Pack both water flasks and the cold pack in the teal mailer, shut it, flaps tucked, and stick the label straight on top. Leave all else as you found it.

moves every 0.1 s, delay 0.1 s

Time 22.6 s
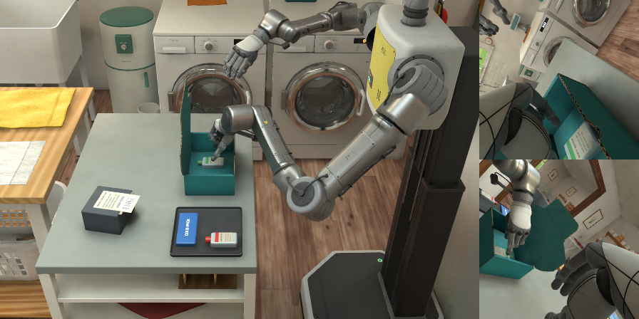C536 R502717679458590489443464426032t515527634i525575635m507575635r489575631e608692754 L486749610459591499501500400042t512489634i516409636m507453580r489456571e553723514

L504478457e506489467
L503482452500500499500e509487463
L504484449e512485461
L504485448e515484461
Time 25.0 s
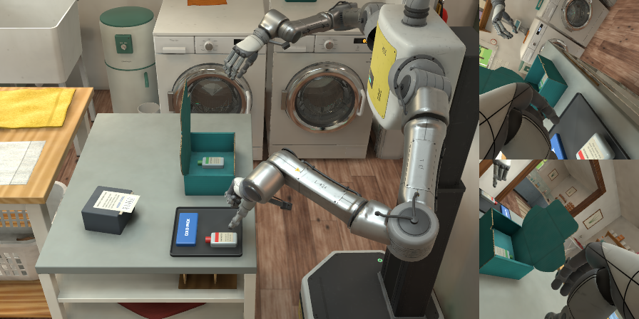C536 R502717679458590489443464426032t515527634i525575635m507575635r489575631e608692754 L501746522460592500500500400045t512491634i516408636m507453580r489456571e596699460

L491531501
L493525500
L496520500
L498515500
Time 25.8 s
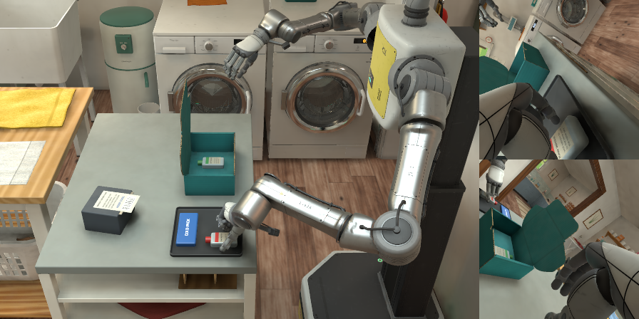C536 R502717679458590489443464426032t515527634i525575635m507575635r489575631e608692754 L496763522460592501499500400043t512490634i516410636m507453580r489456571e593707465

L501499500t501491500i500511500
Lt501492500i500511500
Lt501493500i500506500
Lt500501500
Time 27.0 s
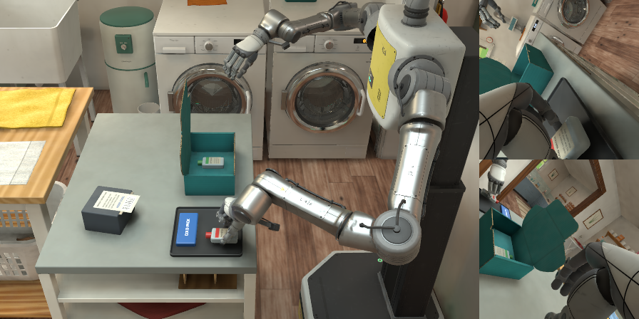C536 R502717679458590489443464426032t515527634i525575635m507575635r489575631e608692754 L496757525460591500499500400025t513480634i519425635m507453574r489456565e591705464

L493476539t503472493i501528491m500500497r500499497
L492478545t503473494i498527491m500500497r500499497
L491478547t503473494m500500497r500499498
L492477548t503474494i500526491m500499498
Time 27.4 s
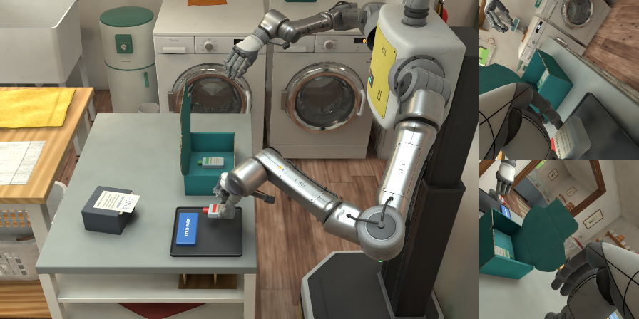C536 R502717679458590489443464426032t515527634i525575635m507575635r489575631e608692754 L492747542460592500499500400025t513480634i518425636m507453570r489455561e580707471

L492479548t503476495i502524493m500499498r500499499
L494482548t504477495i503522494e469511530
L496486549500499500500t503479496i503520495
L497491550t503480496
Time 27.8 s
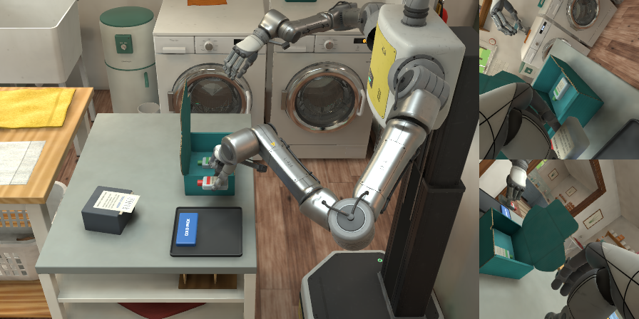C536 R502717679458590489443464426032t515527634i525575635m507575635r489575631e608692754 L488739563460592500500500400026t513481634i516425636m507452568r489454560e566711483

L499497551t503479496
L501503551t503478496i503521494
L502509550501499501500
L503512545
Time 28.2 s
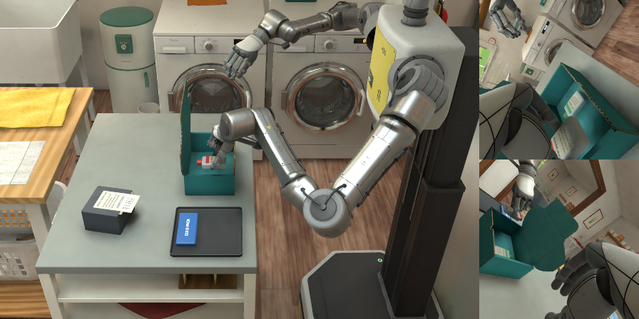C536 R502717679458590489443464426032t515527634i525575635m507575635r489575631e608692754 L487739586461592499501500400026t513481634i516424636m507452567r489454560e556717498

L503508528
hold
Lt503477495i503522494
hold
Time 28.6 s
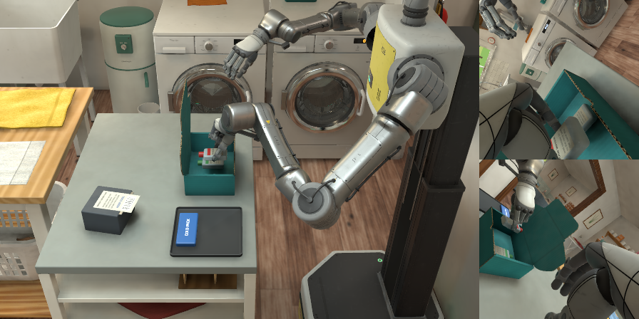C536 R502717679458590489443464426032t515527634i525575635m507575635r489575631e608692754 L487742596460592499501500400026t513481634i516425635m507452567r489454560e555719504

hold
Lt503478495
L500509500t503478495
L498525499t503477495
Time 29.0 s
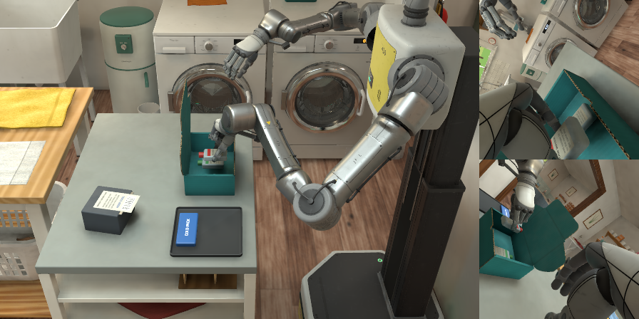C536 R502717679458590489443464426032t515527634i525575635m507575635r489575631e608692754 L487742596460592500501500400026t513481634i515425635m507452567r489454560e555720504

L497535499t503477495
L497535499t503476495i504523493
L498529499t503476495e508512507
L499522499t503476495e506509506
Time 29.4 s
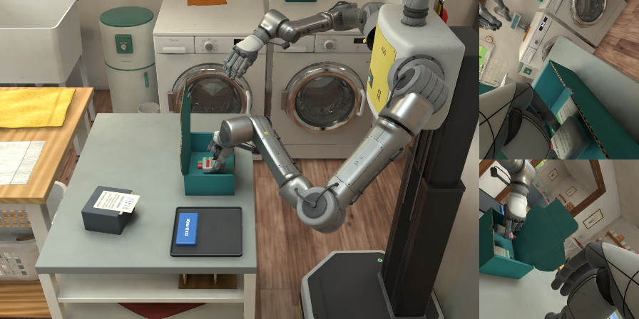C536 R502717679458590489443464426032t515527634i525575635m507575635r489575631e608692754 L485757596460592500501500400026t513481634i516425635m507452567r489454560e559725506

L500515499t502476495i503524493e504506504
L500509498t503475494
L500505499t501487498i502513497
Lt500499500i501500500
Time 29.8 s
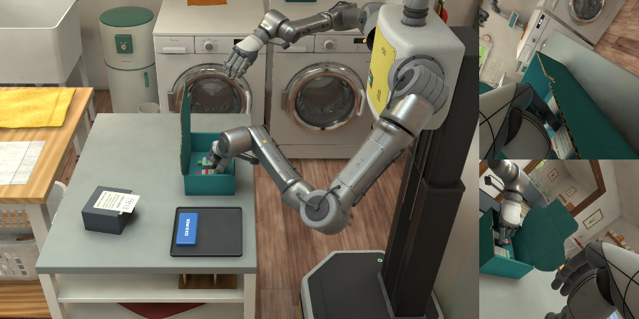C536 R502717679458590489443464426032t515527634i525575635m507575635r489575631e608692754 L484763596460592500501500400026t513481634i515425635m507452567r489454560e561727507

Lt500501500i501499500
hold
Lt500501500i500499500
hold
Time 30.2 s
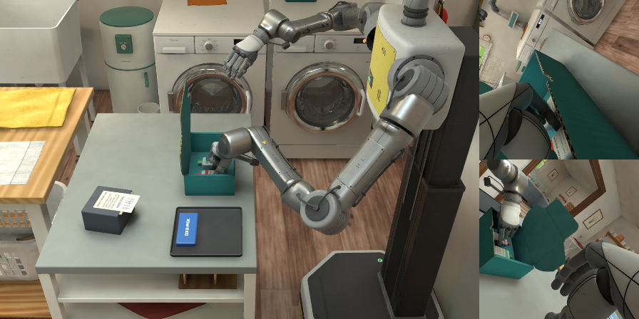C536 R502717679458590489443464426032t515527634i525575635m507575635r489575631e608692754 L484763596460592500501500400030t513483634i516422636m507452567r489454560e561727507

Lt499504500i500495500m500500501r500500501
Lt499507500i500490500m500501506r500502505
Lt499505500m500502508r500501506
Lt500502500i500495500m500502508r500501506
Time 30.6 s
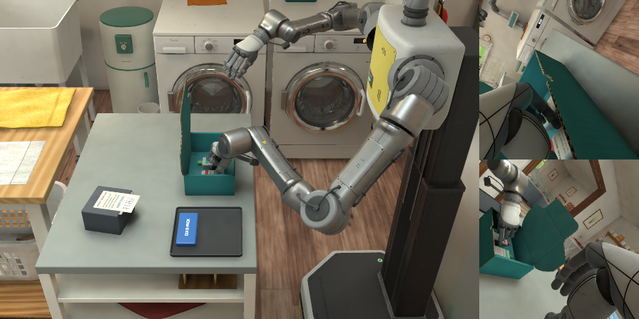C536 R502717679458590489443464426032t515527634i525575635m507575635r489575631e608692754 L484763596460592500501500400039t512489634i516414636m507453573r489455564e561727507

Lt500498500m500500506r500501506
Lm500499504
Lt500498500m500499503r500501503
hold
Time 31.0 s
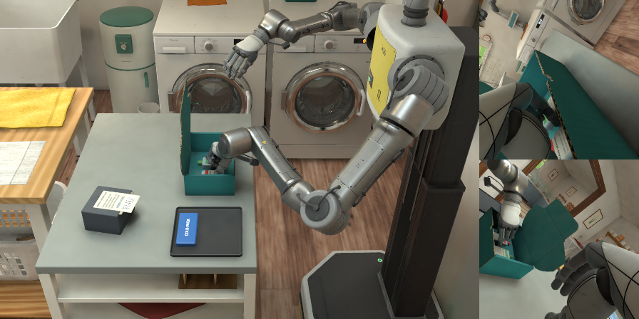C536 R502717679458590489443464426032t515527634i525575635m507575635r489575631e608692754 L484763596460592500501500400037t513486634i516412636m507453580r489456571e561727507

Lr500500501
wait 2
L504479498
L506459496501499499500t500503500i500497500
L506456493502496498500t499506500i500493500
L505465489503493496500t499509500i500490500
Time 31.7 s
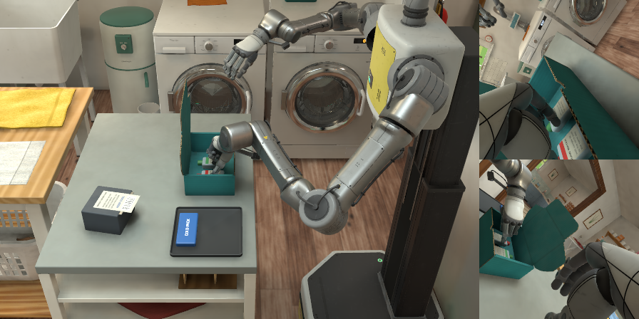C536 R502717679458590489443464426032t515527634i525575635m507575635r489575631e608692754 L486753595460592500503501400039t512488634i516411636m507453580r489456571e559723504

L504474484505489495500i500493500
L503480480506486494500
L503485477507485493500
L502486477507485493500
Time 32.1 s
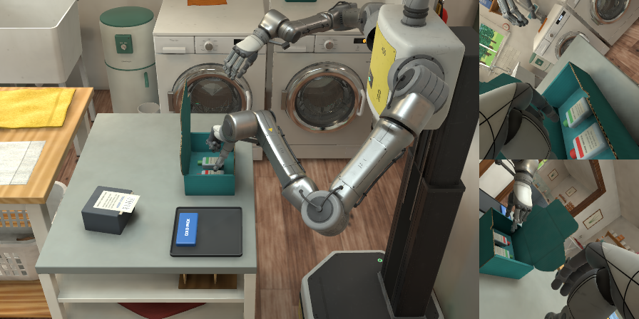C536 R502717679458590489443464426032t515527634i525575635m507575635r489575631e608692754 L487742588468595501520508402051t511495634i516403636m507453580r489456571e562723500

L502487477507485493500
L502487477507484493500e512506494
L501488476506484493500e512506495
L500491476506485493500
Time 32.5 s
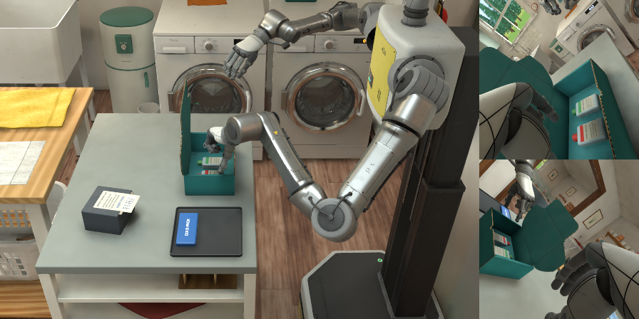C536 R502717679458590489443464426032t515527634i525575635m507575635r489575631e608692754 L488737578477597505544515411051t511495634i516403636m507453580r489456571e568725496

L498495475507485493500
L495499474507484493500
L493502474506484493500
L491504475506485494500
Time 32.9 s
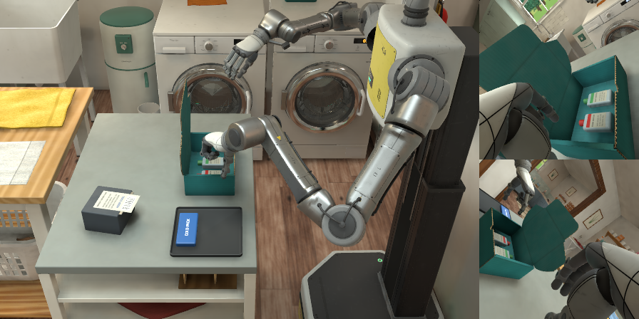C536 R502717679458590489443464426032t515527634i525575635m507575635r489575631e608692754 L487736568486598511565518426051t511495634i516403636m507453580r489456571e573727494

L491505475507485494500
L491505474507484493500
L492505474507484493500
L492505474507484494500
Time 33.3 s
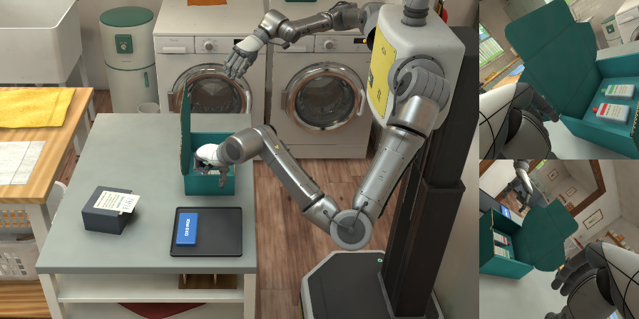C536 R502717679458590489443464426032t515527634i525575635m507575635r489575631e608692754 L483738557493598519582517445051t511495634i516403636m507453580r489456571e577729493

L492506474506485494500
L491506474506485493500
L491505474507484493500
L491505474507484493500
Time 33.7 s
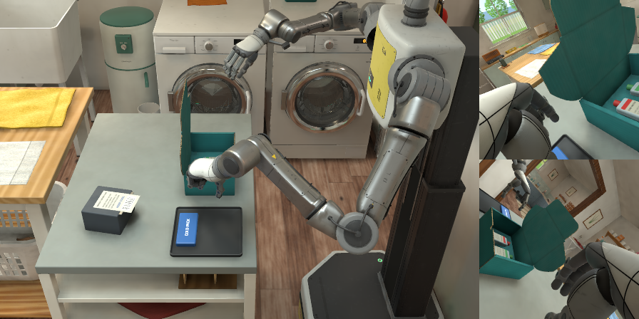C536 R502717679458590489443464426032t515527634i525575635m507575635r489575631e608692754 L479741547497596529594512467051t511495634i516403636m507453580r489456571e579731493

L492506474506485494500
L492506474506485494500
L492505474507484493500
L493505476506485494500
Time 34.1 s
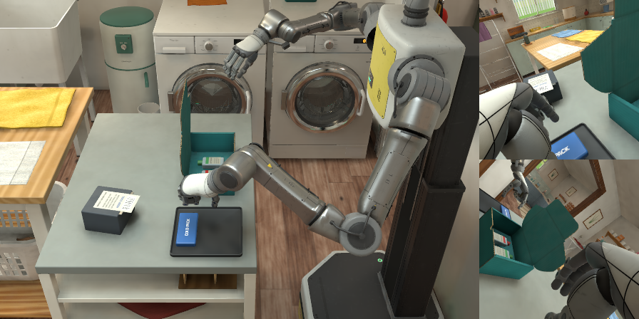C536 R502717679458590489443464426032t515527634i525575635m507575635r489575631e608692754 L476743536499592538599505491051t511495634i516403636m507453580r489456571e581732494

L496503485503491496500
hold
hold
hold
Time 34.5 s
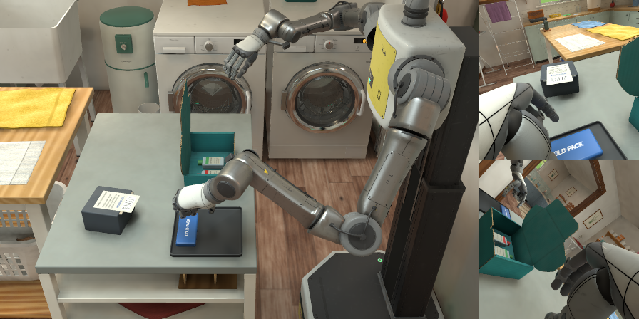C536 R502717679458590489443464426032t515527634i525575635m507575635r489575631e608692754 L474744531499590543600500502051t511495634i516403636m507453580r489456571e580732494

L494514500
L488529501
L488533502
L492529503
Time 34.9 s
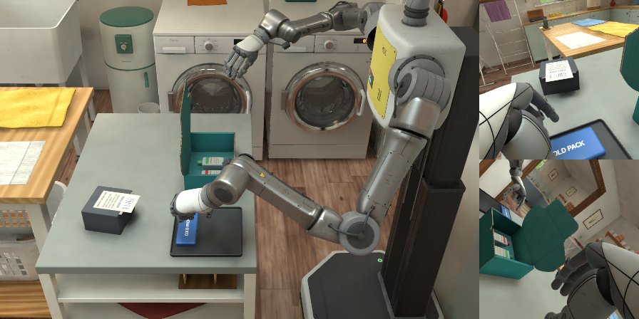C536 R502717679458590489443464426032t515527634i525575635m507575635r489575631e608692754 L470752531500591542600500501051t511495634i516403636m507453580r489456571e579733497

L498522502
L502515501
L504509501t501496500i500504500
L504505500t501493500i500507500
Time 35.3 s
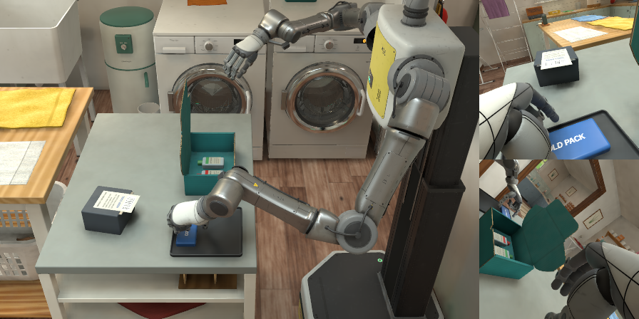C536 R502717679458590489443464426032t515527634i525575635m507575635r489575631e608692754 L469761532500591542600500502051t511495634i516403636m507453580r489456571e581735499

L504502500t502490500i500510500
L504501499t502490500i500510500
L504501499t502490500i500498500
L503501499t500501500i500500499
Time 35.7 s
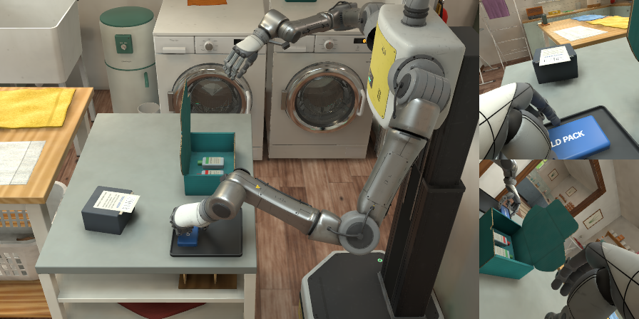C536 R502717679458590489443464426032t515527634i525575635m507575635r489575631e608692754 L470762532499591542600500502035t513485634i516413636m507453580r489456571e582736499

Lt500492499i501511499m500500499r500500499
L501500500t501479496i502528495m500500497r500500497
Lt503465491i504537491m500500496
Lt503465490i504535490r500500497
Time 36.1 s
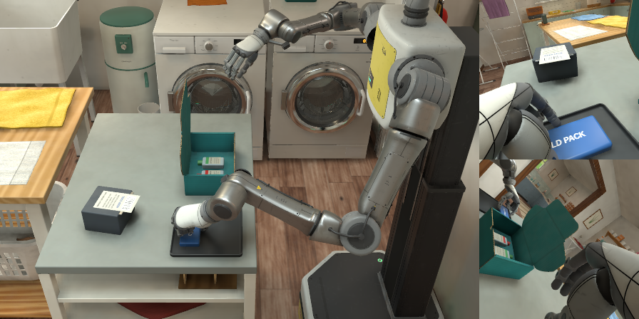C536 R502717679458590489443464426032t515527634i525575635m507575635r489575631e608692754 L471763532499591542600500502032t513482634i516416635m507453578r489456569e582736499

Lt503463489i504536489m500500497r500500497
Lt503463489m500500497r500500497
R500498499499501500500 L501498500t503463489m500500497r500500497
R494495495495504497500 L503489500t503465490i506536490m500500497r500499497e499501502
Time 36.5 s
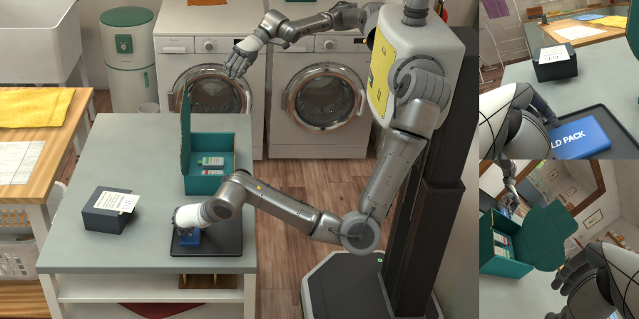C536 R502717679458590489443464426032t515527634i525575635m507575635r489575631e608692754 L471763532499591542600500502031t513482634i515416635m507453574r489456566e582736499

R488491491491508494500 L506478502t503467491i506534491m500500497r500499497
R485489489489510492500 L510473507t502469492i505531492m500500497r500499497
R485488489489511492500 L515472513t502471493i504530493m500500497
R485488489489511493500 L519473519t502471493i503529493m500499497r500499498
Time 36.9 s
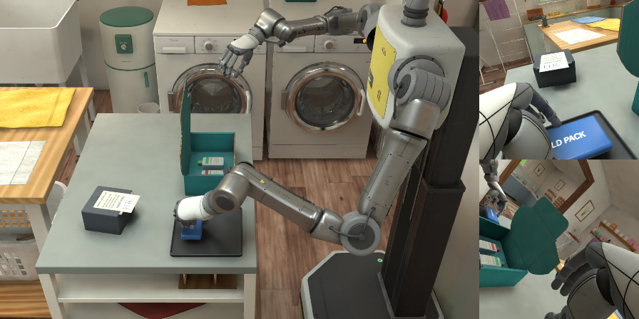C536 R496714675466592481431462439032t515527634i525575635m507575635r489575631e599699750 L474754535499591542600500502031t513482634i517416635m507453570r489455562e583736499

R485489489488511493500 L522473524t502471493
R485489490488511493500 L523474526t502471493m500499499r500498499
R485489490489510493500 L522475528t502470493i502530493
R485489489489510493500 L518480531t502470492i502530492
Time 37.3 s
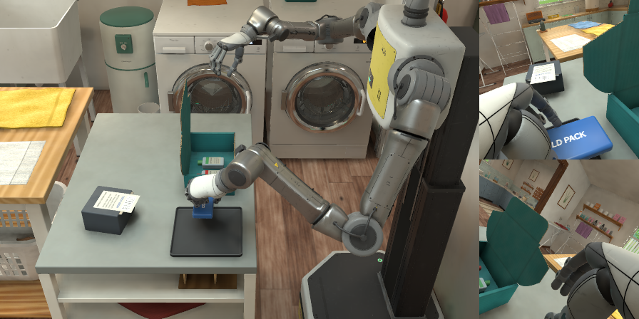C536 R490710670473591470418462458032t515527634i525575635m507575635r489575631e590705744 L482743545498591542600501502031t513482634i518416635m507452568r489453560e584738501

R485489489489511493500 L513485535t502470492i502531492
R485489489489511493500 L508490539t502470492
R485489490489510493500 L504494542t502469492
R486489489489510493500 L502497543501501500500t502469492
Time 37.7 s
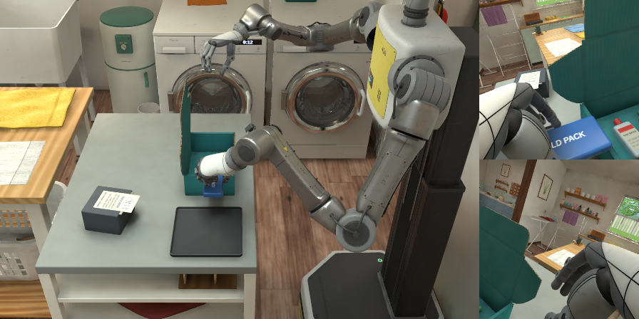C536 R483705665478588459408467478032t515527634i525575635m507575635r489575631e581710737 L487738561499591542600500502032t513482634i515416635m507452568r489453560e580740509

R485489487489510493500 L500498543t502470493i504530493
R483489482491509494500 L500499543t502471493
R481488477494507495500 L499500543t502471493
R479486470498504497500 L498502542t502471493
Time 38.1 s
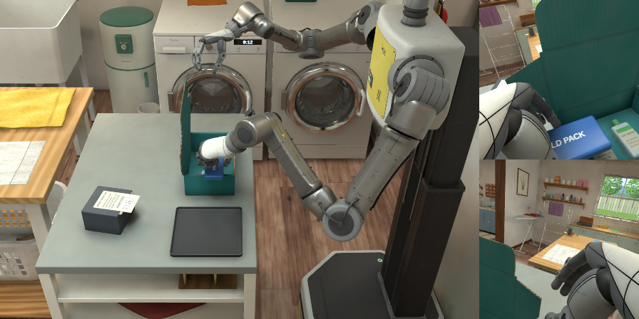C536 R475701658481584449403475496032t515527634i525575635m507575635r489575631e569712729 L486737580499591542600500501032t513482634i516416635m507452568r489453560e574742522

R476486464500502498500 L497504542t502471493
R475485460501501498500 L496506542t502471493e486496520
R477486462502501499500 L497507538t501471493e484492511
R487490475 L499504522t501471493e489494506
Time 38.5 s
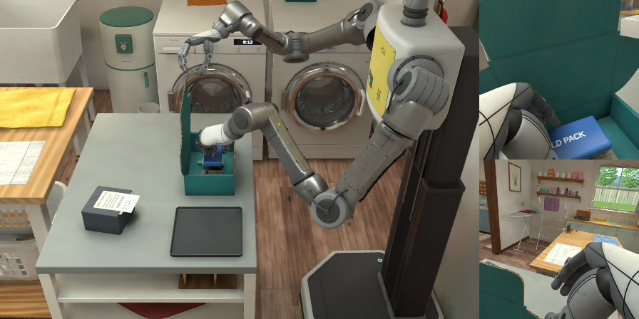C536 R465695643483584449402479498032t515527634i525575635m507575635r489575631e552708716 L484740599500591542600500501032t513482634i516416635m507452568r489453560e568740530

R497495491 L501500507t501471493
R502498499 Lt501471493
R503499500500500500500 Lt501471493
Lt501471493
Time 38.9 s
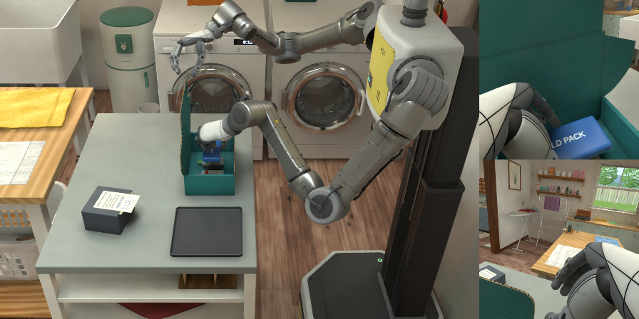C536 R462694639482585450402479499032t515527634i525575635m507575635r489575631e550708715 L484741603499591542600500501032t513482634i516416635m507452568r489453560e568740531

Lt501471493
Lt501471493
Lt501471493
L501498499t501471493
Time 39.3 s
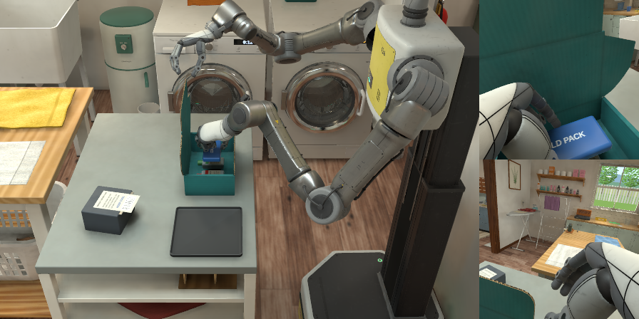C536 R462694639483585450402479499032t515527634i525575635m507575635r489575631e550708715 L483741603499590543600500501032t513482634i516416635m507452568r489453560e568740531

Lt501471493
Lt501471493
L501499498t501471493
Lt500471493
Lt500471493
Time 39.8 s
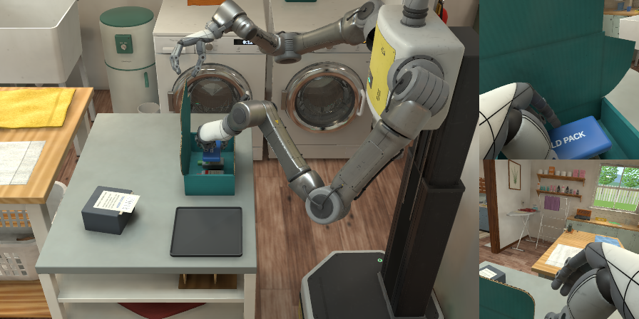C536 R462694639483585450402479499032t515527634i525575635m507575635r489575631e550708715 L483741602499590543600500501032t513482634i516416635m507452568r489453560e568740531

R501500489501500501500 L502504500t500471493
R501502471502501502500 L502515501t500471493
R501503459502501502500t500503500i500497500m500497500r500497500 L501522501t500471493
R502503458500500503500t501504500i500495500m500495500r500495500 L500524500t500471493
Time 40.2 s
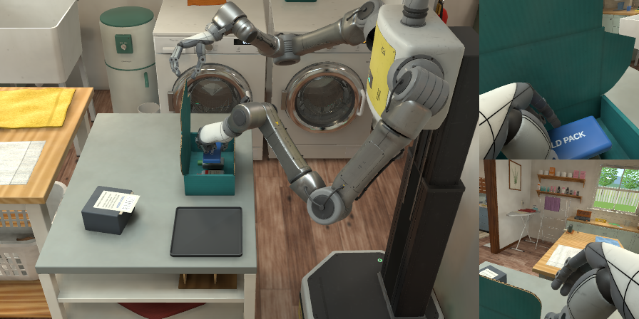C536 R462695632481585451402478499032t515527634i525575635m507575635r489575631e546709708 L484745603499591543600500501032t513482634i516416635m507452568r489453560e570742531

R502503466498499503500i500495500r500495500 L501521501t500471493
R502502477497499502500t500503500i500495500m500495500r500495500 L502517502t500471493
R502501487497499502500t500503500i500495500m500495500r500495500 L502512502t500471493
R502500494i500495500m500495500r500495500 L501510501t500471493
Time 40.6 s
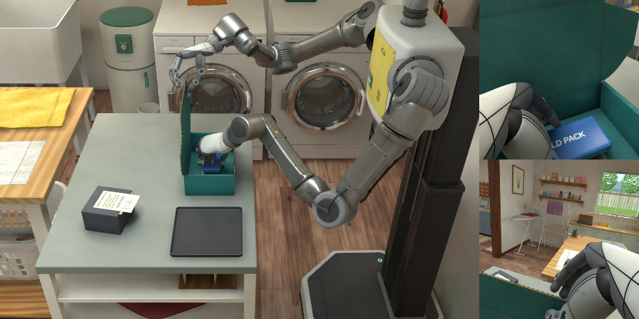C536 R463696619479583449403475499021t515531634i525569635m506569635r489569631e545713701 L483754604499590543600500501032t513482634i516416635m507452568r489453560e574744532

Rt500503500i500495500m500495500r500495500 L501508500t500471493
Rt500503500i500495500m500495500r500495500 L501508500t500471493
Rt500503500i500495500m500495500r500495500 L501508500t500471493
Rt501503501i500495500m500495500r500495500 L501507500t499471493
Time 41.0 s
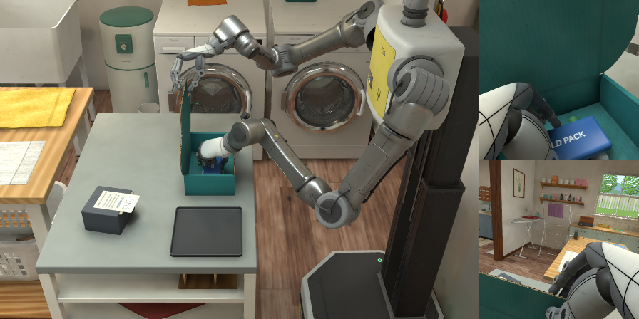C536 R463696618478583448403474499012t516534634i525562636m506562635r489562631e545713700 L483758604499590543600500501032t513482634i516416635m507452568r489453560e575745532

Rt501503501i500494500m500495500r500495500 L501507500t499471493
Rt501504500i500494500m500495500r500495500 L501507500t499470492i504531492
Rt501506500 Lt500468492i505533491
Rt501506500i500498499 Lt500466491i504535490
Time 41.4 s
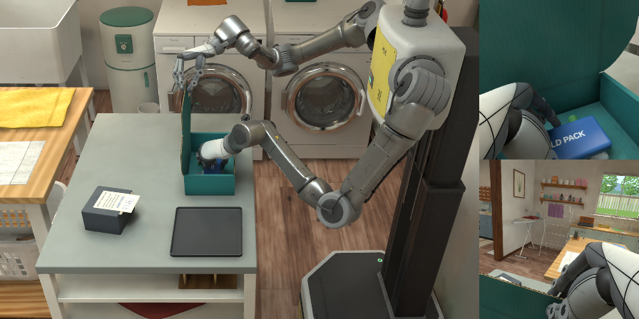C536 R463696618478583448403474499002t516538635i525557636m507556635r489556632e545713700 L483759604499590543600501501031t513482634i516416635m507452568r489453560e575745532

Rt501508498i499494498m500499499r500497500 Lt500464490i504536489
Rt502520492i497486494m500495497r500496500 Lt500464490
R500500499t504532484i495478490m499491495 Lt500464490i504537489
Rt504534482i494477488m499490494r500494497 Lt501464490
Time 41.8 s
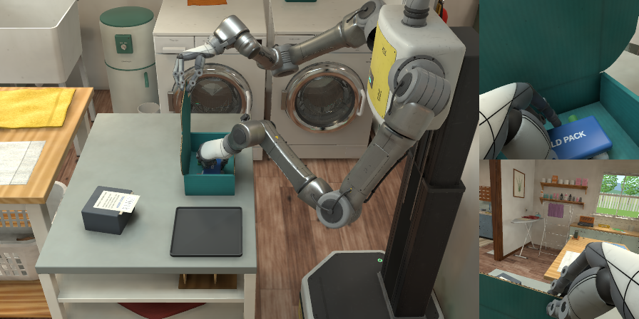C536 R463696618478583448403474499000t517541634i525556636m507555635r489553632e545714700 L483759604499590543600501501031t513482634i517416635m507452568r489453560e575745532

Rt504534483i494476489m499490495r500493497 Lt501464490
Rt504533483 Lt501465490i505536489
Rt504534483r500494497 Lt500465491i505535490
Rt504534483 Lt500466491
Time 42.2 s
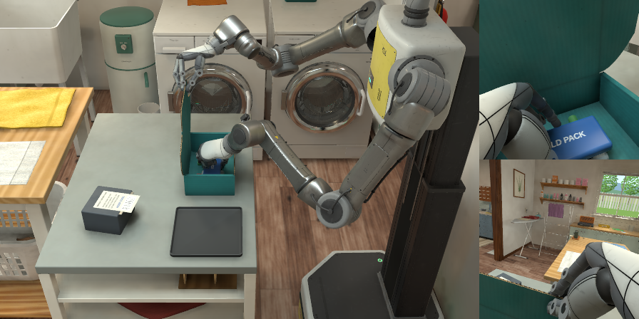C536 R463696618478583448403474499000t517541634i525555636m506554634r488552632e545713700 L483759604499590543600501501031t513482634i518416635m507452568r489453560e575745532

Rt504535483 Lt500466491i503535490
R501500499500500501500t504535483 Lt500466491
R506501499500500508500t504535483 Lt501466491
R512502500500500515500t503535483 Lt500466491
R516504499501500518500t503535483 Lt501466491
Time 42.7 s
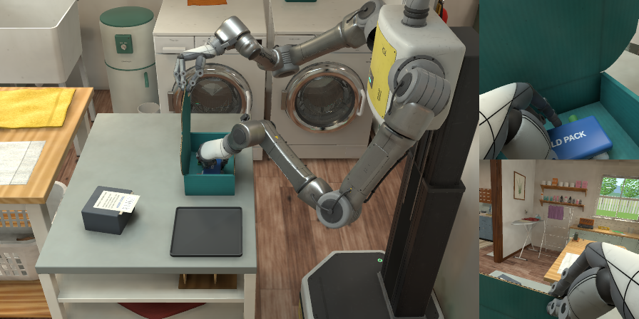C536 R464696618472581448406467499000t517541634i525555636m506553634r488552631e549718701 L483759604499590543600500501031t513482634i518416635m507452568r489453560e575745532

R515506499501501519500t503535483m499492496 Lt501466491
R514508499500500519500t503535483 Lt501466491
R513510499500500519500t503535483 Lt501466491
R513514499500500519500t503535483 Lt501466491
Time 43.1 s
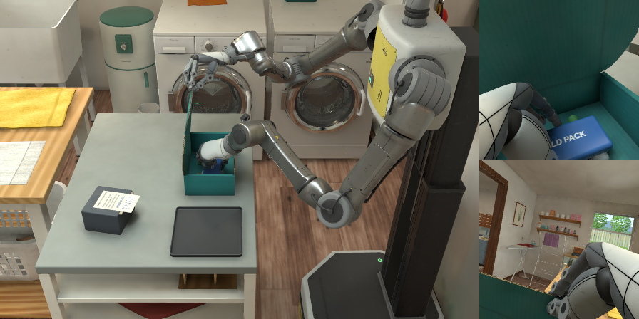C536 R470697618451570448418442499000t517541634i525555636m505553635r488551631e562730700 L483759604499590543600501501031t513482634i518416635m507452568r489453560e575745532

R512517499500500519500t503534483 Lt501466491
R511521500500500519500t504535483i495477489m500491495 Lt501466491
R510524500500500518500t504534483 Lt501466491i503535490
R508526499500501517500t504534482r501494497 Lt501466491
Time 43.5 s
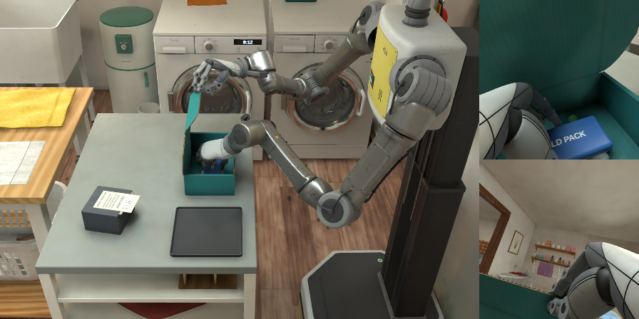C536 R475701618434553447438421499000t517542634i525555636m505554635r488554632e580744694 L483759604499590543600501501031t513482634i518416635m507452568r489453560e575744532

R506527499500501517500t504534482 Lt501466491
R504528500500500515500t504535482i495479490 Lt501467491
R502527500500500512500t503528488i497485493m501492496r500493497 Lt501466491
R502523500499500508500t501511497i499496499m500497499r500497499 Lt501466491
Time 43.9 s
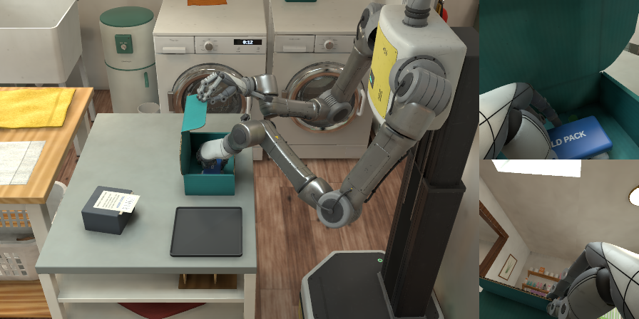C536 R478709618422535448460408499000t517540634i524552635m505556635r489557633e597754676 L483759604499590543600501501031t513482634i518416635m507452568r489453560e575744532

R502519499t500501500i501502501m500499500r500499500 Lt502466491
R502516499499500496500 Lt502467491
R502513499499500493500t501503499i501503501m499498499r500497499 Lt502467491
R501511499499499491500t501504498i501503500 Lt502467491
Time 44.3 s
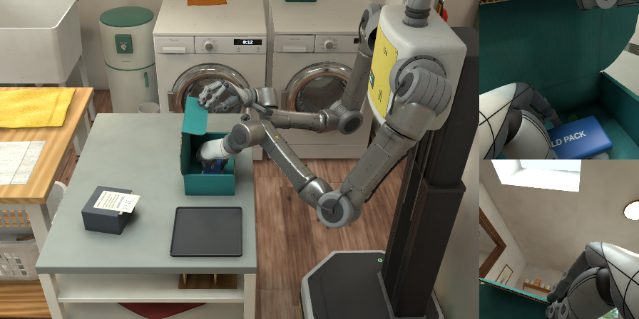C536 R479715618420531449464407499006t516535636i524553635m505561638r489564635e602755672 L483759604499590543600501501031t513482634i518416635m507452568r489453560e575744532

R499510498499499490500t501503498i501507502m499497497r500494497 Lt502466491
R499505499499499489500t500501498i500508500m500500496r500499497 Lt502466491
R501498499499500489500t501504498i501509501m501499497r500497497 Lt502467491
R503489500500500486500t500499500i501509500m501504500r500500497e474484543 Lt502467491
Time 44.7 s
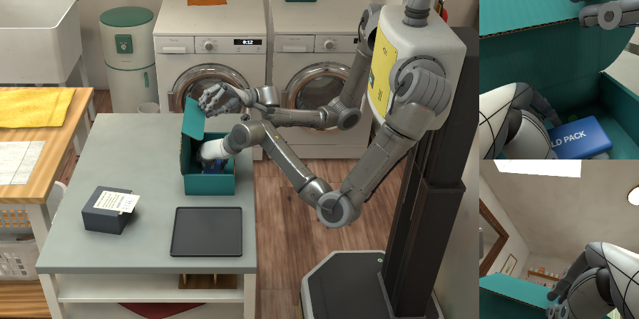C536 R480717618425541448452412499008t516536634i524559636m505561635r488567634e599753681 L483759604499590543600501501031t513482634i518416635m507452568r489453560e575745532

R503484501500500483500t499496500i501507499m501506501r500501497e463476551 Lt502466491i503534490
R502482503500500481500t499491501i500508499m501510501r500504497e458472547 Lt502466491
R501481504500499481500t498489500i500509499m501511500r500505496 Lt502466491
R499481506499499481500t498489500i500511500m501511500r500508497 Lt502466491
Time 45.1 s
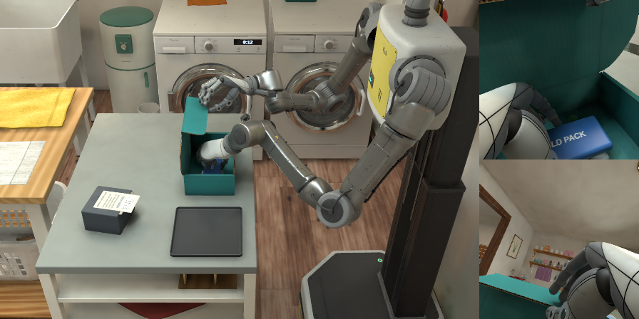C536 R481711619437558448432426500022t515531634i525569635m506569635r489571631e582742700 L483759604499590543600501501031t513482633i518416635m507452568r489453560e575744532

R497481511498498481500t498489500i500511500m500511500r500511498 Lt502466491
R495482517496497482500t498489500i500511500m500511500r500514501 Lt502466491
R493484522495497483500i500509500m500509500r500509502 Lt502466491
R489489525493499484500i500505500r500505503 Lt503466491
